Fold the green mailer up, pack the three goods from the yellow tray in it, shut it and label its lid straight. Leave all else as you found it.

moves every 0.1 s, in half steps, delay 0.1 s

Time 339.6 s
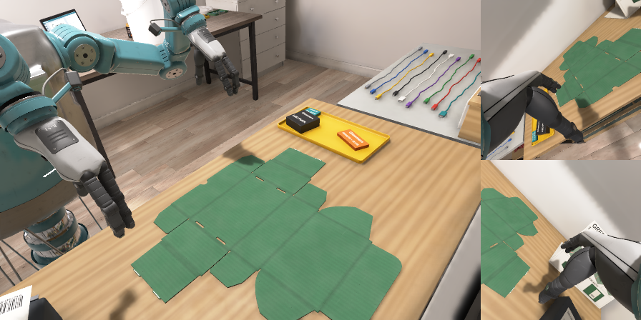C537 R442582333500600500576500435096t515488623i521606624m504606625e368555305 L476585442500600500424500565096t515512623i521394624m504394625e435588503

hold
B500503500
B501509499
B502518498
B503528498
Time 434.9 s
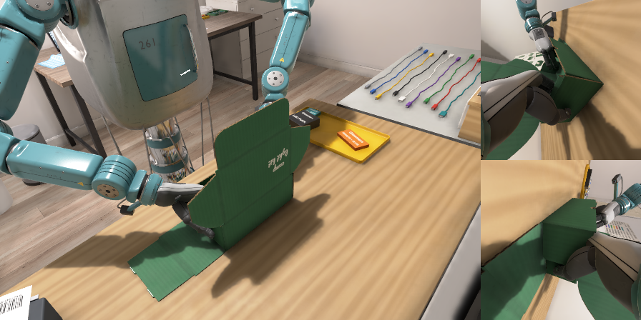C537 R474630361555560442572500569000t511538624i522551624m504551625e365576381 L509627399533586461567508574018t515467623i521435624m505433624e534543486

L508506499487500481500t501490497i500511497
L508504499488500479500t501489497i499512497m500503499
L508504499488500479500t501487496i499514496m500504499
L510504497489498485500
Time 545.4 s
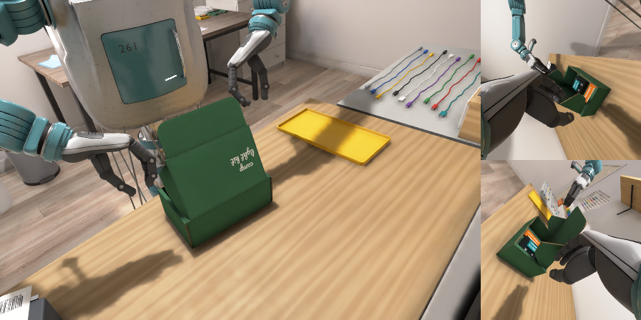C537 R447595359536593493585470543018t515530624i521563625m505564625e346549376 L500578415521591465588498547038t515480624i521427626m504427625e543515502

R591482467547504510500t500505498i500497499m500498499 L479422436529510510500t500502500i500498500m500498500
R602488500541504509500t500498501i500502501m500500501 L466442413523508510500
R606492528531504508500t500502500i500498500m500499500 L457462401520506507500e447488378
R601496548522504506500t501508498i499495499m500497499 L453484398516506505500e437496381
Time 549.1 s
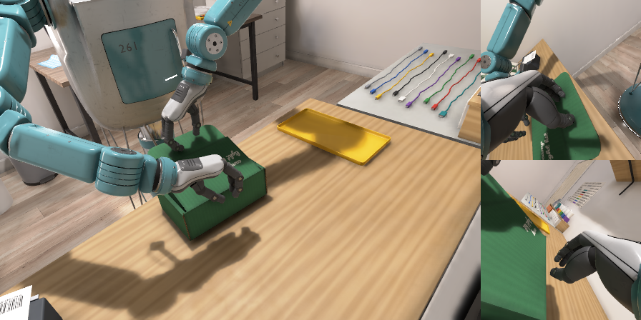C537 R483614370538591515585459533014t515532624i521561625m505561625e382565379 L458605410500599514564489576042t515482624i521424625m504425625e521516460

L489552515493472518500i500499501e538584523
L493542510485480515500
L500532506477488510500i500501500
L502528504473492508500
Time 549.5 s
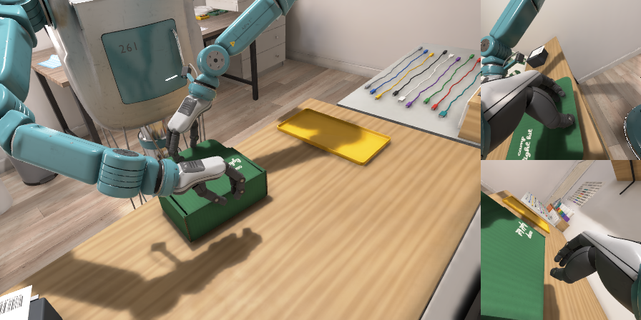C537 R484614370538591515585459533014t515532624i521561625m505561625e383565379 L456614412488599504553503585043t515482624i522423626m504425625e529534466

L502528502473492510500i500502500m500499501
L504528500471496512500
L508530499471502510500
L508524497481502507500t500499500m499497501
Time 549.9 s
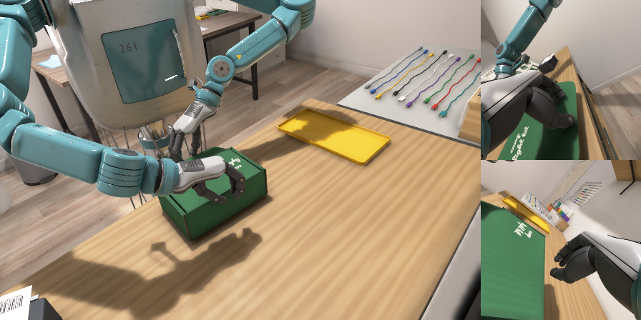C537 R484614370538591515585459533014t515532624i521561625m505561625e383565379 L456619412480596483550525583041t515482624i522425626m505427624e534553479

hold
Lm499496502
hold
L504510496500500498500
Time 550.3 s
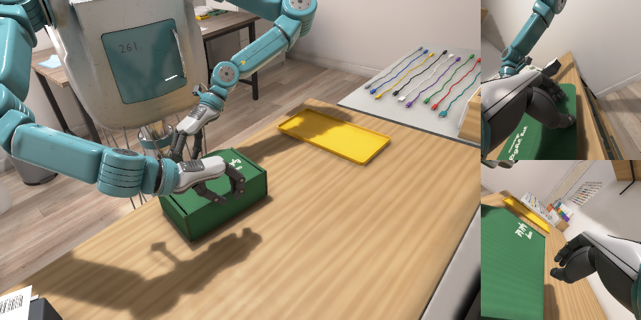C537 R484614370538591515585459533014t515532624i521561625m505561625e383565379 L456619412478595479550529582041t515482624i522425626m504426624e534556482

L506516494492504501500m500496502
L511526493481508509500
L513530491473510510500m500496502
L515528491471512508500
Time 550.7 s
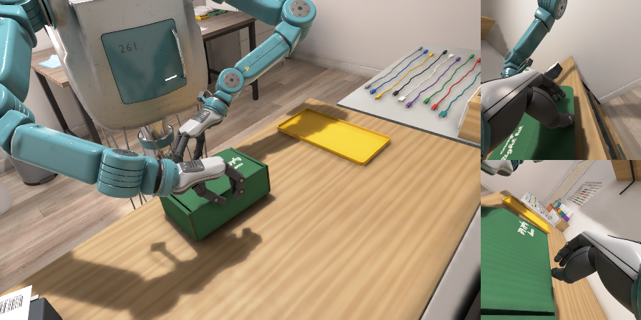C537 R484614370538591515585459533014t515532624i521561625m505561625e383565379 L457622411472591469552541575041t516480624i522425626m504423626e534564489

L515524489478520504500m499499501
L517518487486526499500t498502500m499500500
L515510487492522497500t497503500
Rt501500500 L511506491496510498500m500502499
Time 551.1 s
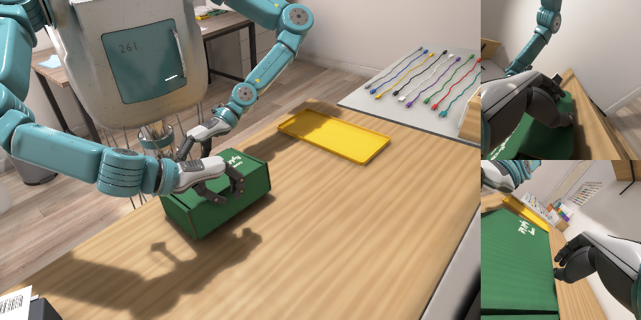C537 R484614370538591515585460533014t514532624i521561625m505561625e383565379 L459625409465586464561551561041t518480624i522425626m503422627e533565489

L507496492496502498500t495504501
L509482491492500495500m500502499
L509470487492500495500t494504500
L511466485492500495500m500501499
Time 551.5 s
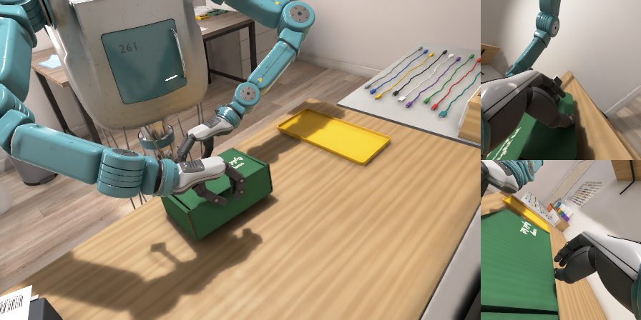C537 R484614370538591515585460533014t514532624i521561625m505561625e383565379 L460622408466586462563551558044t517483625i522425626m504424626e534563489

Rt503500500 L511468485494500496500t494501499
L513470483494500496500
L513472481494500496500t494500499
L516472479494502494500
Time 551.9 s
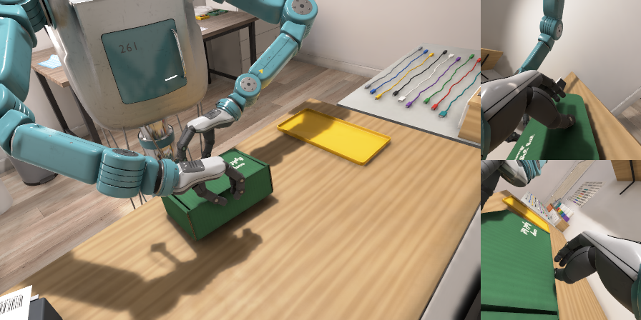C537 R484614369538591515585460533014t514532624i521561625m505561625e383565379 L462616406467585459564552557043t516483624i522425626m504425625e536559488

Rt504500501 L516474479492502493500t494500500
L516476479492500495500
L516478477492494495500
L514480477490486493500t499501500
